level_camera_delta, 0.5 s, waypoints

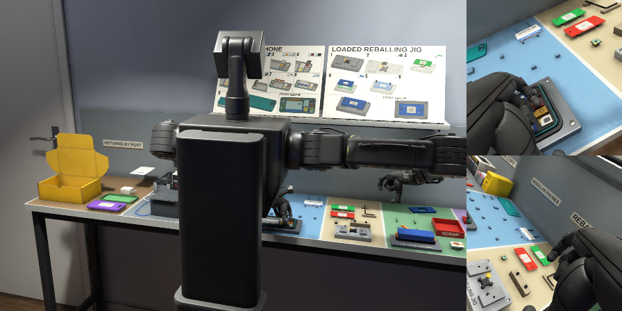R 503 496 1304, -25 94 22, -27 -29 92, 39, tips 13 4 96, 13 75 97, 5 37 62, -8 34 56, -18 33 50. L 200 628 1384, 33 92 -19, -30 -9 -95, 39, tips 13 -4 96, 12 -74 97, 5 -37 62, -8 -34 55, -18 -33 50. Base. Camera 667, 0 26 96, 100 0 0

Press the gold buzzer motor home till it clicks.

R500500500500500500501t500500500i500501500m500500500r500500499l500500500 L498505495498500501499t500500500i500500500m500501500r500500500l500500500 B500500500
